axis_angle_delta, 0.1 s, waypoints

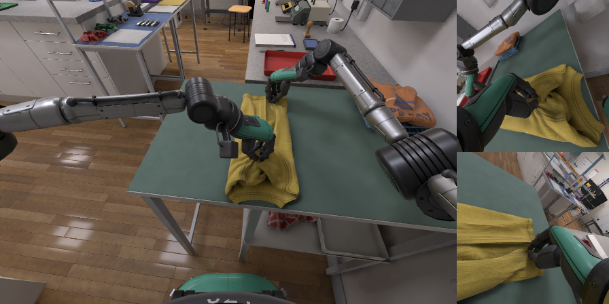R 684 -165 920, 4 5 -100, 65 76 6, 0, tips 15 46 122, 21 59 126, 4 57 124, -12 53 122, -28 55 110. L 412 -73 941, 3 -8 -100, -28 96 -9, 0, tips 16 -45 122, 21 -59 125, 4 -53 124, -13 -52 122, -27 -54 109. Base. Head 0 45. Camera 125 0 1314, 63 0 -78, 0 -100 0

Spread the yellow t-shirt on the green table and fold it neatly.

right position: 0.1 0.2 0.1; thumb: 0.2 1.4 -0.6; index: -0.1 -1.3 -0.4; middle: 0.1 -0.3 -0.1; ring: 0.0 0.0 0.0; little: 0.0 0.1 0.0
left position: -0.1 0.3 0.0; thumb: 0.1 -1.3 -0.6; index: -0.1 1.2 -0.4; middle: -0.1 0.2 -0.1; ring: 0.0 -0.1 0.0; little: 0.0 -0.1 0.0
base: 0.0 0.0 0.0
head: -0.1 -0.4
